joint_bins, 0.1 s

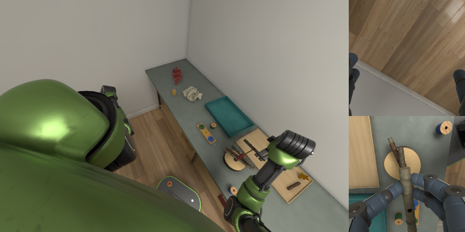R joints 1 9 131 -15 -107 -163, 477 -247 272, -6 4 -100, -90 44 7, 9, tips 0 -13 144, 12 12 147, -12 13 146. L joints 62 32 62 -38 -112 -71, 284 730 93, 0 0 -100, -100 0 0, 126, tips 0 75 145, 12 -74 147, -12 -74 147. Torso joints 681. Base. Camera 95 40 876, 48 30 -83, 53 -85 0

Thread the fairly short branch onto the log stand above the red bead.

128 127 127 128 130 129 0 128 128 128 128 128 128 128 128 128 128 128 128 128 128 128 255 128 128 128 128 128 128 128 128 128 128 128 128 128
